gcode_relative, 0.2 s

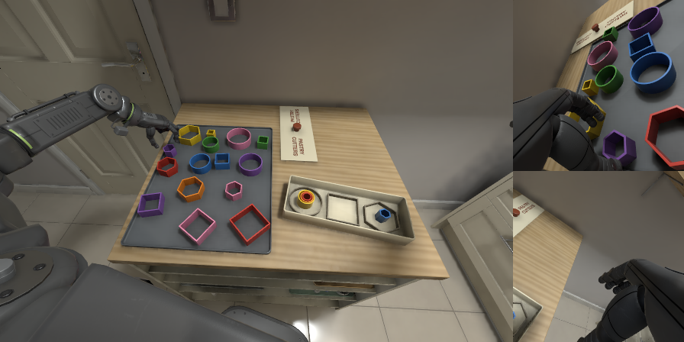R 466 -293 321, 0 0 -100, 100 0 0, 81, tips 13 -10 103, 18 89 104, 3 90 105, -11 90 102, -24 88 86. L 510 466 64, 0 0 -100, -79 62 0, 50, tips 12 -8 105, 20 -70 105, 5 -71 105, -8 -34 55, -18 -33 50. Base. Head 18 51. Camera 125 25 528, 60 20 -77, 32 -95 0

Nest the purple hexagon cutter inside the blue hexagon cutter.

T2 G91 G1 X0.3 Y1.3 Z-13.4 A0.0 B0.1 C-0.5 S49.1
